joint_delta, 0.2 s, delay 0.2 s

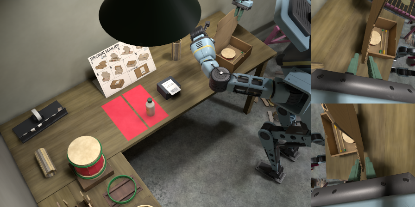R joints 125 34 -75 73 100 -92 -49, 633 -180 189, -2 34 -94, 100 -2 -2, 14. L joints 126 33 -85 72 118 -73 -54, 637 111 174, -2 -59 -81, -100 2 1, 25. Torso joints 257. Base. Camera -76 1363 1531, 40 -44 -81, -76 -65 -3

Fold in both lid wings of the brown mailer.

R500500500500500500500486 L500500500500500500500494
